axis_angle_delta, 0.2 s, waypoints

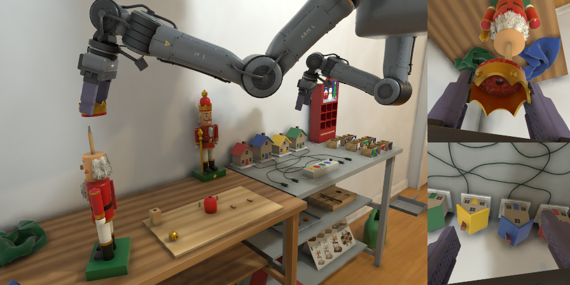R 398 -299 308, 27 -8 -96, -4 99 -9, 94. L 526 669 431, 27 21 -94, -62 78 -1, 60. Base. Camera -140 1022 520, 62 -74 -27, -78 -63 -5

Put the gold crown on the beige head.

right position: 0.0 0.0 0.1; rotation: -0.59 0.78 -0.21 0.1
left position: 0.2 1.7 -1.6; rotation: 0.24 -0.10 -0.97 2.1; gripper: 5.0
base: 0.0 0.0 0.0
